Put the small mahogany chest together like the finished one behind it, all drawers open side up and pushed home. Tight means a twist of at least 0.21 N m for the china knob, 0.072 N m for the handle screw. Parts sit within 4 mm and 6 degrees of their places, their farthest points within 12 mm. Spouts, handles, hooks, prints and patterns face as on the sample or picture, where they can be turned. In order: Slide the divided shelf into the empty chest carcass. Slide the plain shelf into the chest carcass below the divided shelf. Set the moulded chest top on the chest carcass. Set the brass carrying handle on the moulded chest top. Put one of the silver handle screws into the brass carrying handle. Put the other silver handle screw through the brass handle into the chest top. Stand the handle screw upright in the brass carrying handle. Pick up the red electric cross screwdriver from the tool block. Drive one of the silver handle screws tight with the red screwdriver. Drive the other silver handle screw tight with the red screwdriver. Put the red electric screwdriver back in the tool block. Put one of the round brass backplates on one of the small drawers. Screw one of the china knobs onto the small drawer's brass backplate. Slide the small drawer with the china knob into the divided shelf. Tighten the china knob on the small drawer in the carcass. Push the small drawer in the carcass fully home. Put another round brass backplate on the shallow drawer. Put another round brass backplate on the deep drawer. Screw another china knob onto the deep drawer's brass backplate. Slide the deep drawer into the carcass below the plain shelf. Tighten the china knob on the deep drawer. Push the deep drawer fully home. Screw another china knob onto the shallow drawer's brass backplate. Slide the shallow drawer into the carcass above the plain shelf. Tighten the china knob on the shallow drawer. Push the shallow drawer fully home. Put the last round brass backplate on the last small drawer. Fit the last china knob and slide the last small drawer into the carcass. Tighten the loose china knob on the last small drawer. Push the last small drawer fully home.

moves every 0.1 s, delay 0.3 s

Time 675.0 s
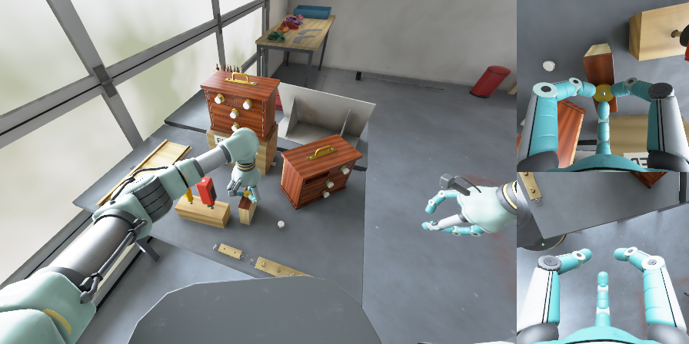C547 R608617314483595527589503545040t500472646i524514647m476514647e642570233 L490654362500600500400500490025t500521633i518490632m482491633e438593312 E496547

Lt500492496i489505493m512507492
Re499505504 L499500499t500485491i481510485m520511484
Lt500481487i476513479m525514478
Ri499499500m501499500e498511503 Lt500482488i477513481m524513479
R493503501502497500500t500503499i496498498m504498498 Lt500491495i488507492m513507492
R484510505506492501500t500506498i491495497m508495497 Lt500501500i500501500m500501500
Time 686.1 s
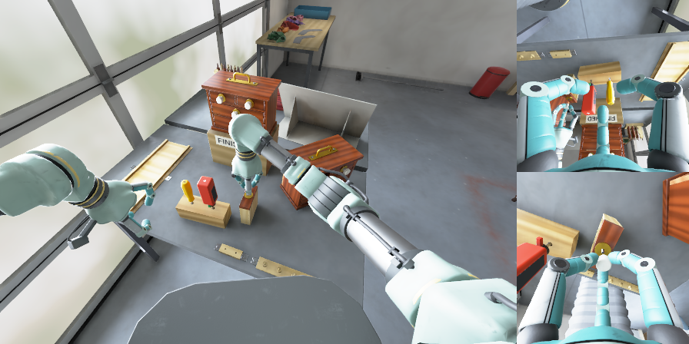C547 R491644361500600500591500458017t500484645i515509646m486508645e543600316 L427618320512595529401515492043t500530633i525485632m475485633e363575264 E496547

R501506498
R502504498
hold
hold
R502499500501520500500
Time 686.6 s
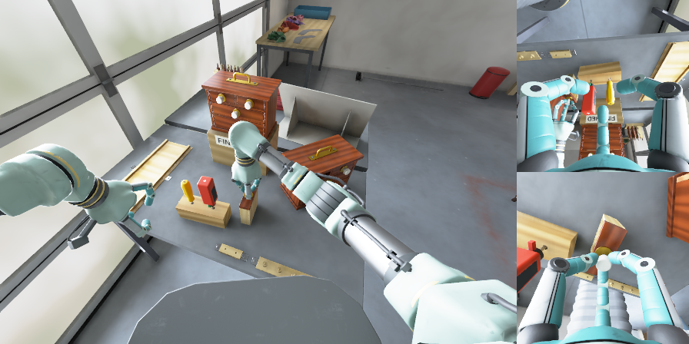C547 R491648361501600500591499459017t500485645i515509646m486508645e542602314 L427618320512595529401515492043t500530633i525485632m475485633e363575264 E496547

R502499500501539501500e497502499
R502499501501555501500
R502499500500556501500
R501499500500541500500
hold
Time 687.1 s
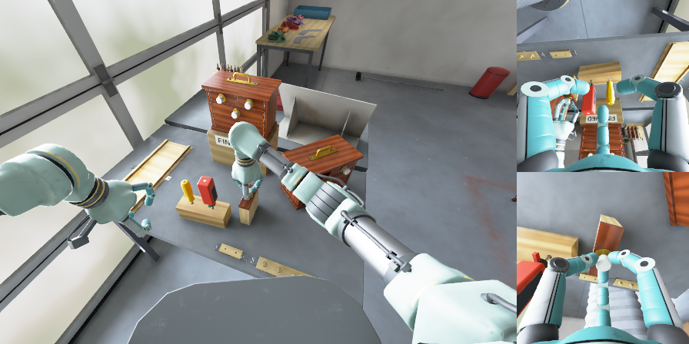C547 R491648362501600501572500431017t500485645i516508646m486509645e542603314 L427618320512595529401515492043t500530633i525485632m475485633e363575264 E496547

R501499499500508500500
Rt500526484i465480469m533482473
hold
hold
R502499499500520500500
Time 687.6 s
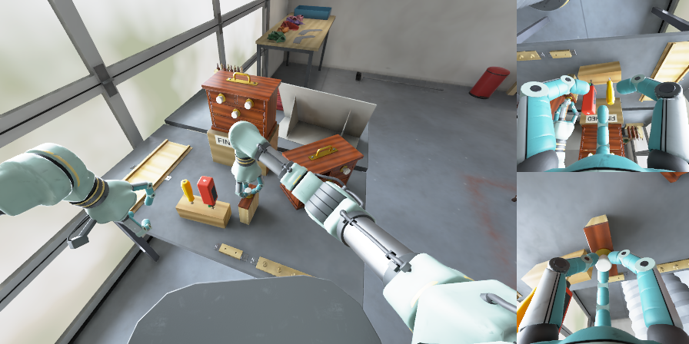C547 R491648362501600500542500409017t500485645i516508646m486509645e541602314 L427618320512595529401515492043t500530633i525485632m475485633e363575264 E496547

R502499499501540501500
R502499499501557501500
R503499499501562501500e497501500
R503499499500563500500
R502499499500563500500
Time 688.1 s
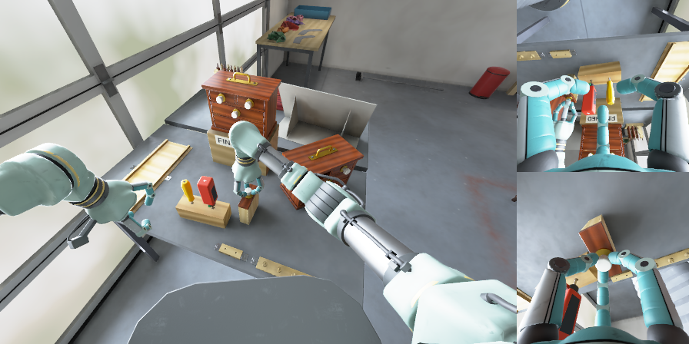C547 R491648362501600501509501400017t500485645i515509646m486508645e542602314 L427618320512595529401515492043t500530633i525485632m475485633e363575264 E496547

R502500498500563500500
R502500498501563500500
R502500498501564501500e497503498
R502499498501564501500
R501499497501564501500
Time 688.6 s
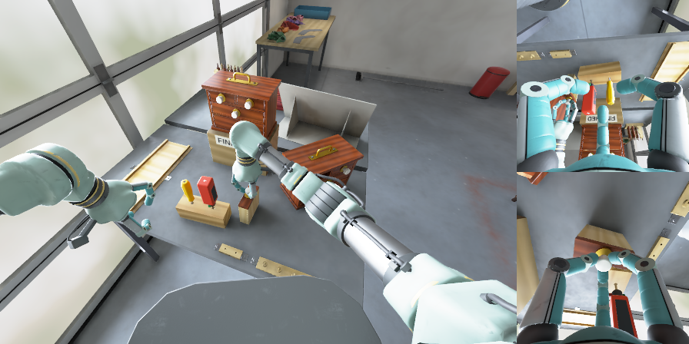C547 R491648362501600500427501432017t500484645i515509646m486508645e541602314 L427618320512595529401515492043t500530633i525485632m475485633e363575264 E496547

R501499497500563500500
R501499497500563500500
R501499498500563500500
R501500498501563500500
R501499498501560500500e496501498
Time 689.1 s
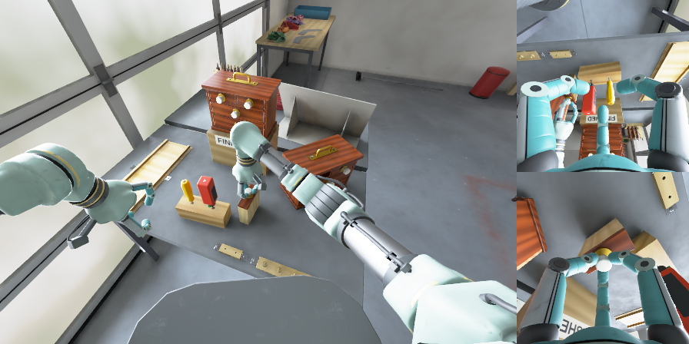C547 R491648362501600500403501526017t500484645i515509646m486508645e541603314 L427618320512595529401515492043t500530633i525485632m475485633e363575264 E496547

R501499498501543500500
R501498498
R501498498500508500500
hold
hold
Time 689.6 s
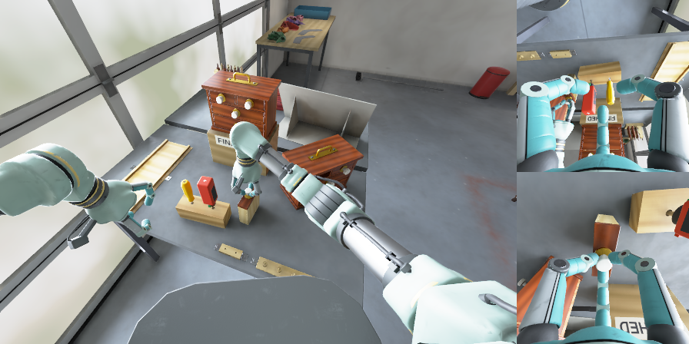C547 R491648362501600500438500578017t500484645i515509646m486508645e541604313 L427618320512595529401515492043t500530633i525485632m475485633e363575264 E496547

R501498499
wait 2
R501491499
R501484499
R501475499
R502472498
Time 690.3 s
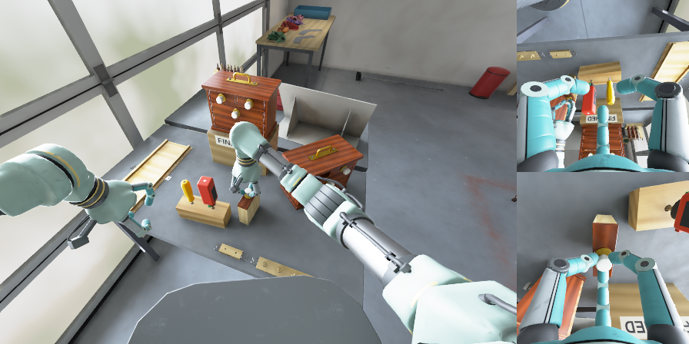C547 R491648361501600500439501579017t500484645i515509646m486508645e541603313 L427618320512595529401515492043t500530633i525485632m475485633e363575264 E496547

R502477498
Ri464480469m532482474
hold
hold
hold
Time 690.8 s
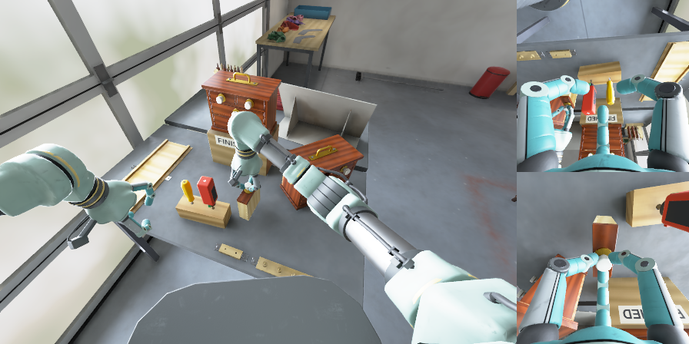C547 R491640362501600500439500579017t500484645i515509646m486508645e542599316 L427618319512595529401515492043t500530633i525485632m475485633e363575264 E496547

hold
R512493493502497505500e523503501
R524490486504493510500e546512497
R539491478507490517500e569526486
R548495471508488522500e575539470
R554499467508489526500e575548454
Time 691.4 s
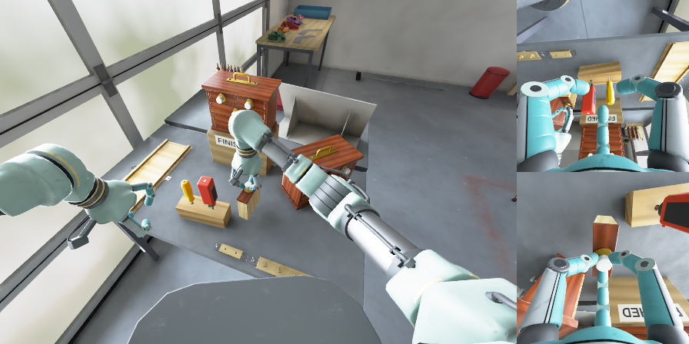C548 R494638360497600502437496577017t500484645i515509646m486508645e549600316 L427618319512595529401515492043t500530633i525485632m475485633e364575264 E496547

R558503465508490527500e569552440
R559506465508492528500e562551430
R560508465508494528500e554546422
R559507466508496529500e544540417
R557506466508499529500e534534415
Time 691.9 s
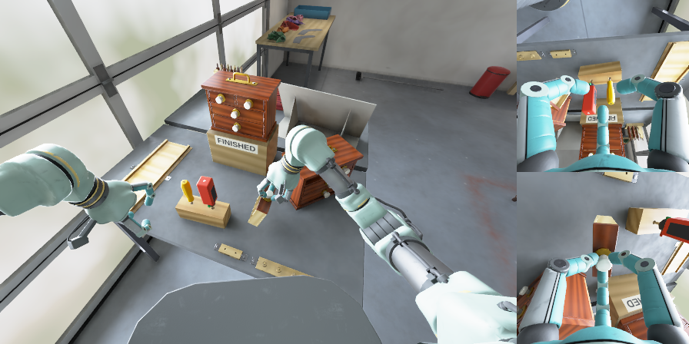C547 R514638348461592510433464565017t500484645i515509646m486508645e579619297 L427617319512595529401515492043t500530633i525485632m475485633e362575264 E496547

R554505468508502529500e522529417
R551504470508504529500e511525422
R546502473509507529500
R542500476509509528500
R538499479510512527500
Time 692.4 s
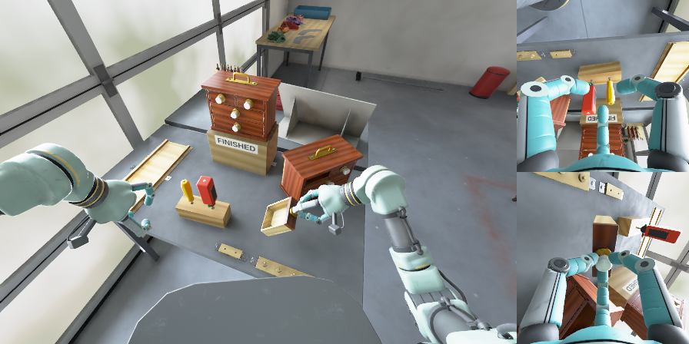C547 R538641333425562520458430558017t500484645i515509646m486508645e593633262 L426617320512595529401515492043t500530633i525485632m475485633e362575264 E496547

R535498482510513525500e475515451
R531498485511516524500e466515458
R528498488512518522500
R526499492512520520500
R525500496512522518500
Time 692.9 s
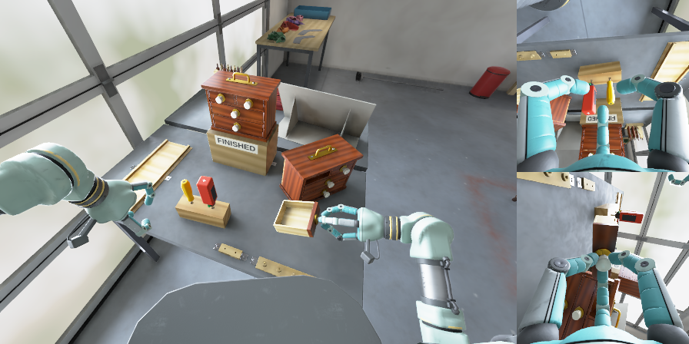C547 R551640327413530540494414551017t500484645i515509646m486508645e586640238 L426617320512595529401515492043t500530633i525485632m475485633e362575264 E496547

R524502502511524514500
R523504507509527511500
R523506513506528507500t501525484i465479468m533483473e442507504
R524508518503529504500
R522509521500525500500
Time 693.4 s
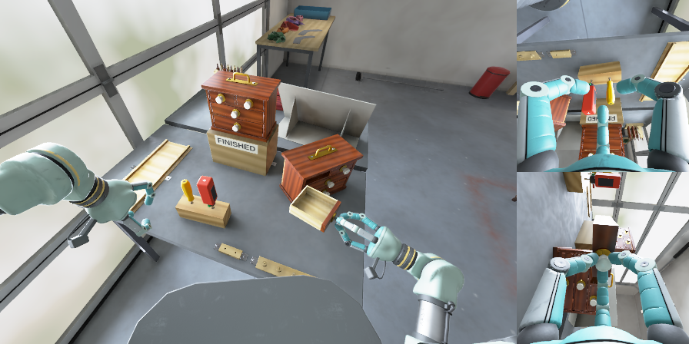C547 R562639327427501569529410532017t500485645i515509646m486508645e567645228 L426617320512595529401515492043t500530633i525485632m475485633e363575265 E496547

R519509520498521499500
R513505514
hold
R503499501499502500500
hold
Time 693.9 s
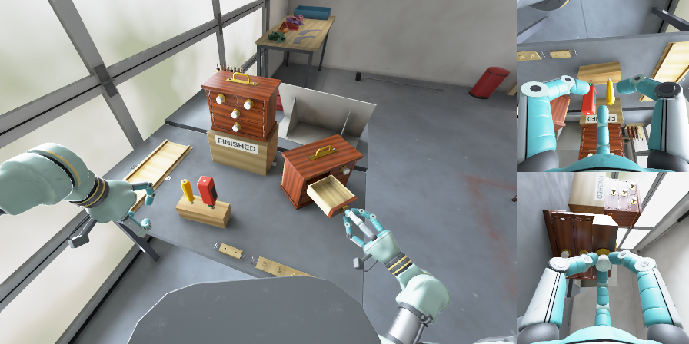C547 R572643335454499589540410520017t500484645i515509646m486508645e550646233 L427618320512595529401515492043t500530633i525485632m475485633e363576264 E496547

hold
hold
R500499499501500500500
hold
R501499499
hold
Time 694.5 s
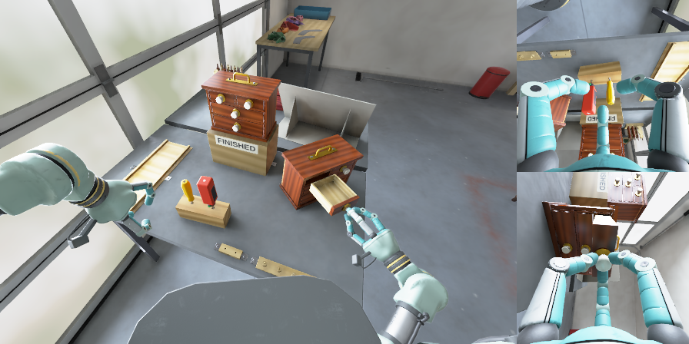C547 R572644336456500590540410520017t500484645i515509646m486508645e549646233 L426618320512595529401515492043t500530633i525485632m475485633e363575264 E496547

hold
hold
hold
R500499500
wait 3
R499501502502500501500
R498503506504500501500
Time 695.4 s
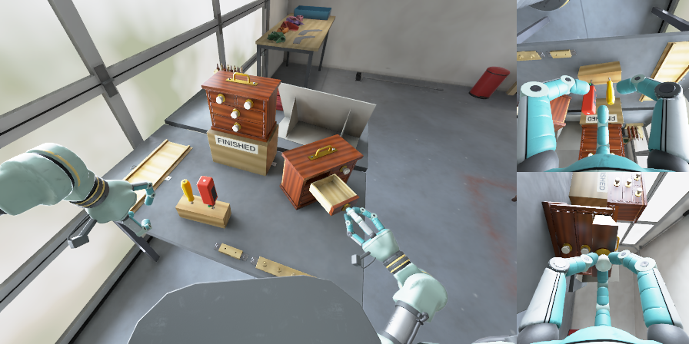C547 R572644336456500590539410519017t500484645i515509646m486508645e549646234 L426618320512595529401515492043t500530633i525485632m475485633e363576264 E496547

R496503510
R495502512
R495500511
R496499509
R497498507e502500503
R497498506e505501500
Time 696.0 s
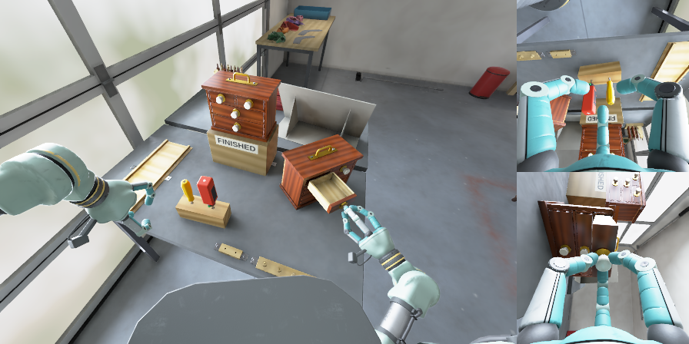C547 R570645340456497590540410517017t500484645i515509646m486508645e547646237 L426618320512595529401515492043t500530633i525485632m475485633e363576264 E496547

R497499506
R498499505
hold
R500498502
hold
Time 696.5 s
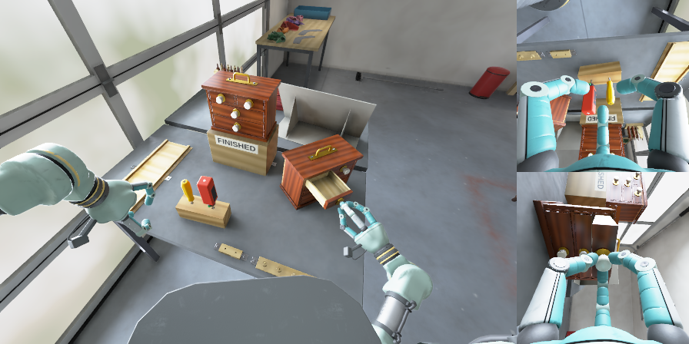C547 R569645343456497590540410517017t500484645i515509646m486508645e548647238 L427618320512595529401515492043t500530633i525485632m475485633e363575264 E496547

Rt501526484m533484474
hold
hold
R496499508
R492499517e500499512
R488498525e502499515
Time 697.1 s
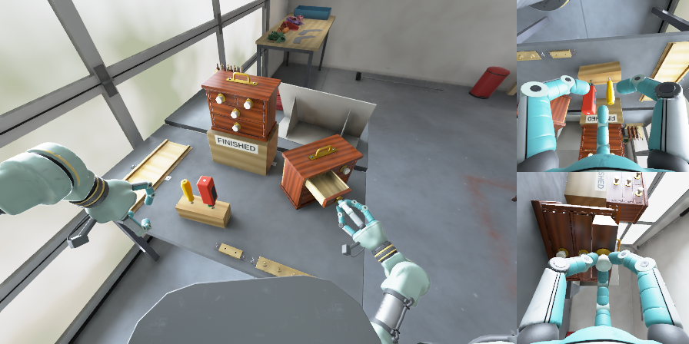C547 R568645344456497590540410517017t500484645i515509646m486508645e548646238 L427617320512595529401515492043t500530633i525485632m475485633e363575264 E496547

R487499527e502499516
R487498527e503499516
R487499527e504499516
R487498526
R488498524
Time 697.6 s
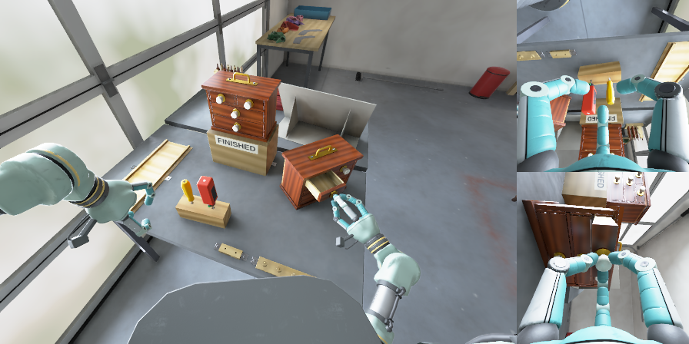C547 R564645352456497590540410517017t500484645i515509646m486508645e548646244 L426618320512595529401515492043t500530633i525485632m475485633e363575264 E496547

R492498516
hold
hold
hold
R501499499
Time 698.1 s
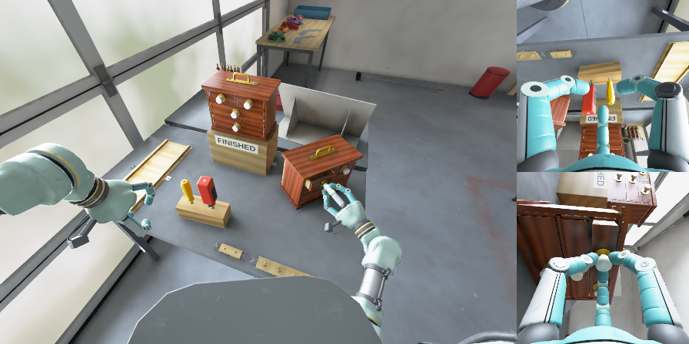C547 R559645362456497590540410517017t500484645i515509646m486508645e548646250 L427618320512595529401515492043t500530633i525485632m475485633e363575264 E496547

R501499499
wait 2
R501498499491499520500
R501498499481499540500
R501499499473498556500e509501496
R501499499471498560500
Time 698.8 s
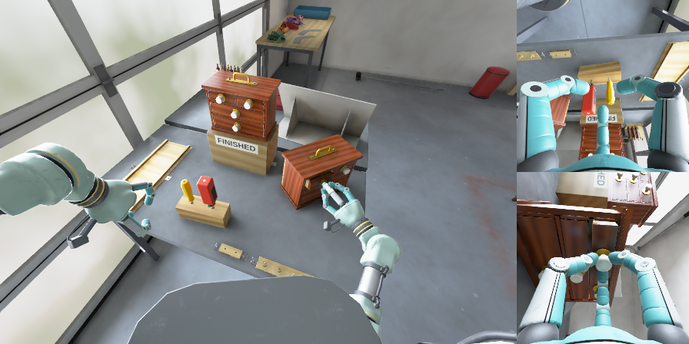C547 R559645362456497590543412518017t500484645i515509646m486508645e549646249 L426618320512595529401515492043t500530633i525485632m475485633e363575264 E496547

R501499499471498561500e509501497
R500499499470497561500
R501498499470497561500e511500497
R501498499470497561500
R501498499470498561500
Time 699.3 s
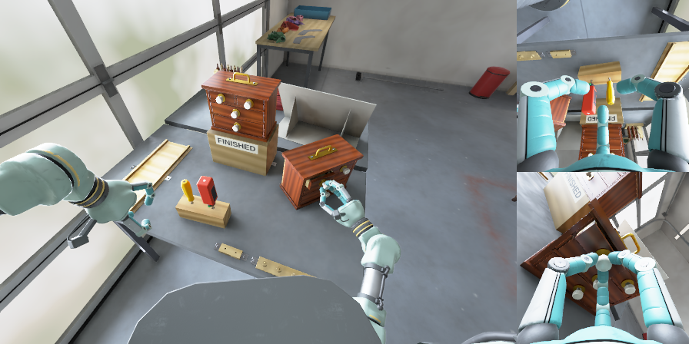C547 R559645363456497590589485543017t500484645i515509646m486508645e553646247 L427617320512595529401515492043t500530633i525485632m475485633e363575264 E496547

R501499499470498561500e512500496
R501499499470498561500
R501498499471498561500
R501498499470498561500e514499496
R501498499470498561500
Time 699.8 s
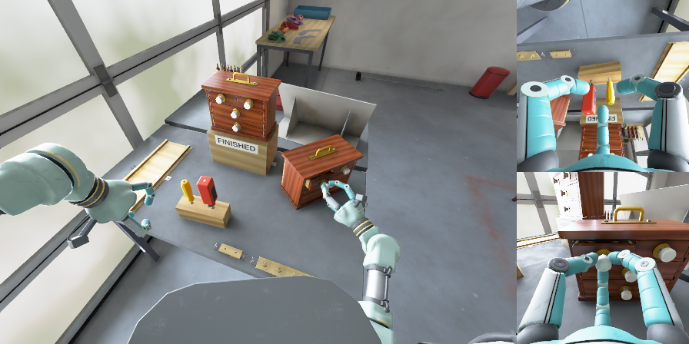C547 R559645363456497590566567535017t500484645i515509646m486508645e558646245 L426618320512595529401515492043t500530633i525485632m475485633e363575264 E496547

R501498500470498561500
R501499499470498561500e517498497
R501499499471498561500
R500499499472498558500
R501499499480498542500
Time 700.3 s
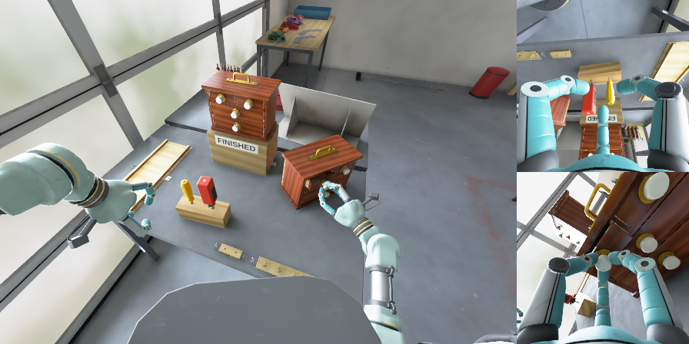C547 R559644363456497590486599497017t500484645i515509646m486508645e565646242 L426618320512595529401515492043t500530633i525485632m475485633e363575264 E496547

Rt501525484m533483474
hold
hold
hold
R500499499500500500500t501520489i471484478m526486482
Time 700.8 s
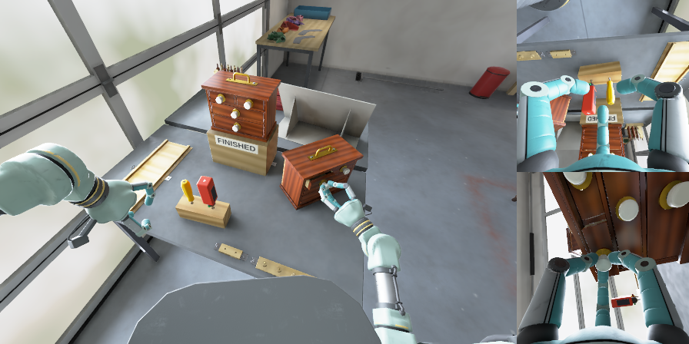C547 R559645363456497590432567469017t500484645i515508646m486508645e570645241 L426618320512595529401515492043t500530633i525485632m475485633e363575264 E496547

Rt500507497i489494494m510495495
Rt500499500i501500500m499500500
Rt500498500i501501500m499501500
Rt500497500i502501500m498501500
Ri502501500m498502500
Rt500498500
hold
Rm499500500
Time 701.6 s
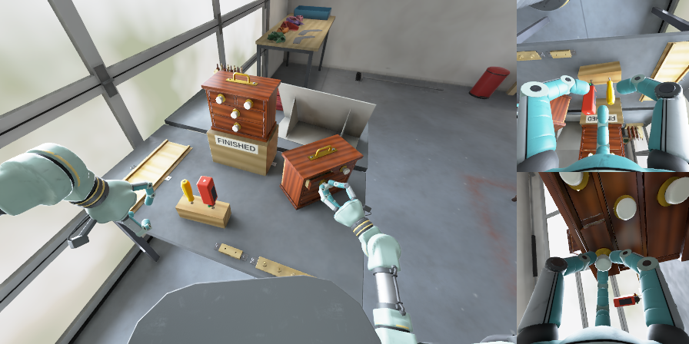C547 R559645363456497590432567469024t500480646i518510646m483510646e570645241 L426618320512595529401515492043t500530633i525485632m475485633e363575264 E496547

Rt500498500i501501500m498501500
hold
R501498499499501500500t500498500i501501500
R501498498499501496500m499500500
R501498498507501479500t500499501m499500501e496501500
R501499498517501460500
R500500499525501446500
R500499500528500441500e484503506
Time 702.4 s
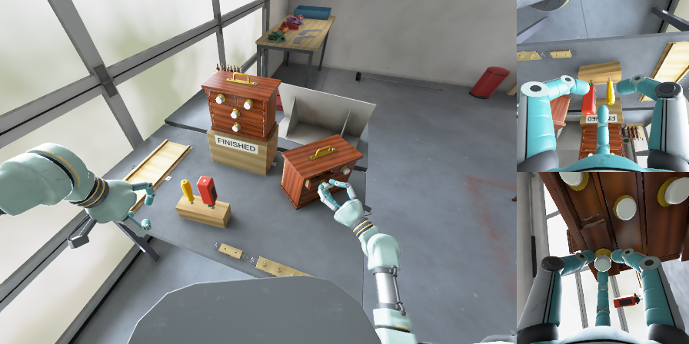C547 R560644363457499590436571470030t500477646i520512646m480512646e571645240 L427618320512595529401515492043t500530633i525485632m475485633e363576264 E496547

R500499500529500440500
R501498499530500439500
R501499499530500439500e485501506
R501499499530500439500
R501499499530500439500
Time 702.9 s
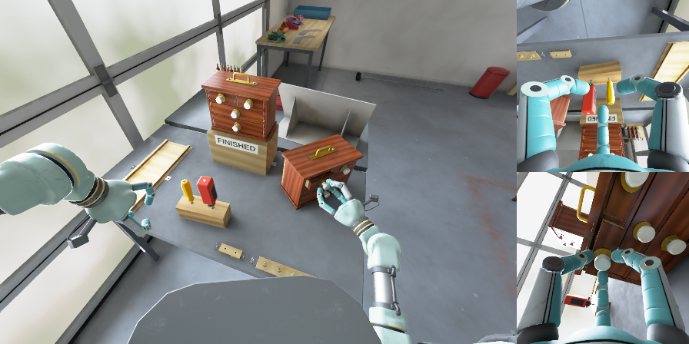C547 R559645363457500590502600501031t500476647i520512646m479512647e565646242 L427617320512595529401515492043t500530633i525485632m475485633e363575264 E496547

R501499499530500439500e487500506
R501499499529500439500
R500499499529500439500
R501499499529500439500e489500506
R501499499530500439500
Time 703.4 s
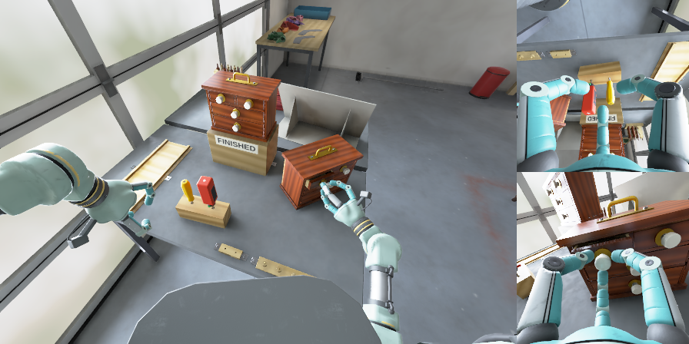C547 R560645363457500590576553537031t500476647i520512646m479512647e559646244 L426618320512595529401515492043t500530633i525485632m475485633e363575264 E496547

R501498499530500439500
R501499499530500439500e489500507
R500499499530500439500
R501499499530500439500
R501499499530500439500e491499506
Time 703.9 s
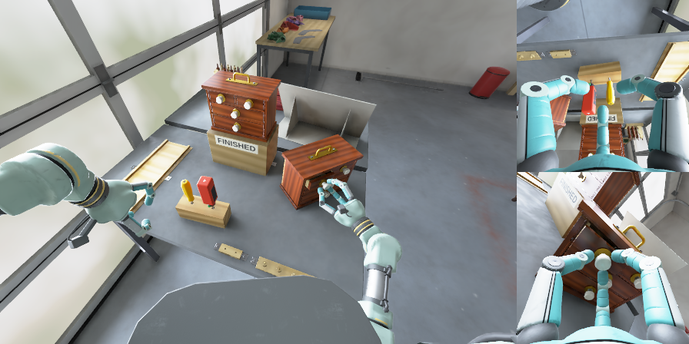C547 R560645362457500590582460540031t500476647i520512646m479512647e555646246 L427618320512595529401515492043t500530633i525485632m475485633e363575264 E496547

R501499499530500439500
R501499499529500439500
R501499499529501439500e491499506
R501498499530501439500
R500498499530500439500
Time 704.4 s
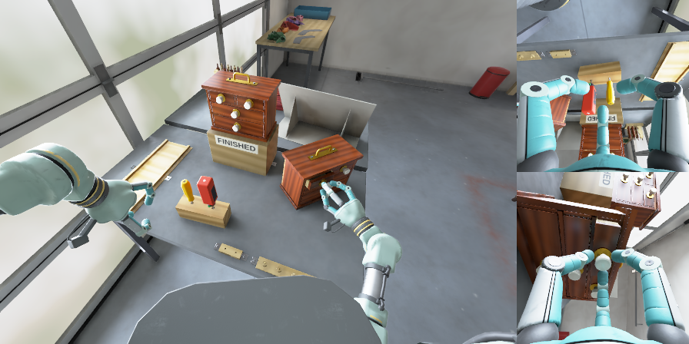C547 R559645362456500590516401507031t500476647i520512646m479512647e552646248 L427618320512595529401515492043t500530633i525485632m475485633e363575264 E496547

R500499500530500439500e493499507
R501499500528500442500e502500501
R501499499520500458500
hold
hold
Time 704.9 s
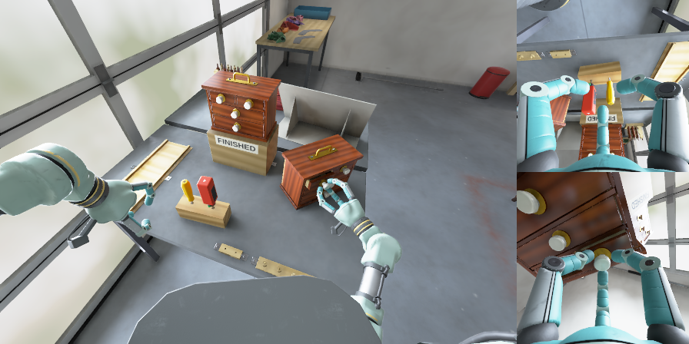C547 R559645363457500590435431468031t500476647i520512646m479512647e549646249 L427618320512595529401515492043t500530633i525485632m475485633e363575264 E496547

R501499499
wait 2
R502499499t500506500i496498501m505497500
hold
Rt500506500i496498500m505497500
Rt500505500i494497500m505497500
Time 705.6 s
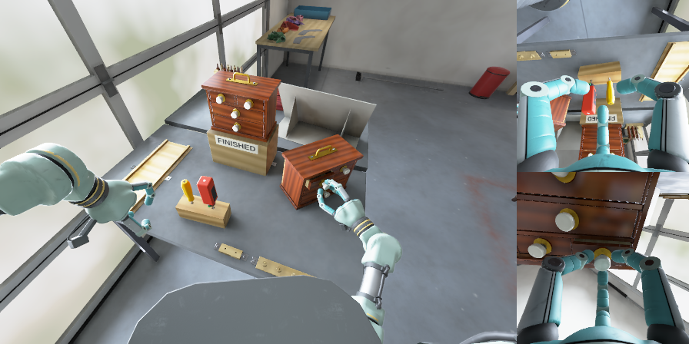C547 R559645362456500590419456461031t500476647i520512646m480512647e550646248 L427618320512595529401515492043t500530633i525485632m475485633e363575264 E496547

Rt500504498i495497497m505497497
Rt500509495i488493494m512493493
Rt500512493i486491491m515491490
R501499499499500503500i486492492
R501499499491500520500m515492492
